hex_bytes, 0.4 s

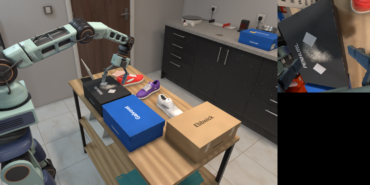R -152 642 1122, -32 92 -22, 76 39 53, 138. Base. Camera 762, 1 53 84, 100 -2 0

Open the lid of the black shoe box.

7F881B9A282A7FF7FF000800800800
